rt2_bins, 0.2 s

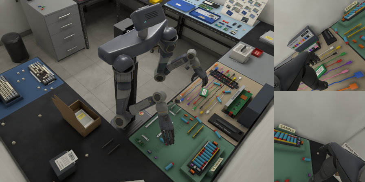R 468 -229 982, 21 -12 -97, 84 -49 24, 96, tips 15 -12 123, 21 105 125, 4 107 125, -13 107 122, -28 104 102. L 339 319 927, -1 0 -100, -99 -11 1, 74, tips 15 -2 125, 21 -91 126, 4 -91 125, -13 -92 122, -27 -92 108. Base. Camera 738 -830 2075, -44 50 -75, 73 69 3

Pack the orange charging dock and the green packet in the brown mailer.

0 128 128 128 128 128 128 0 128 128 128 128 128 128 128 128 128 128 128 128 128 128 128 128 128 128 128 128 128 58 128 128 128 128 128 128 128 128 128 128 128 128 128 128 128 166 128 144
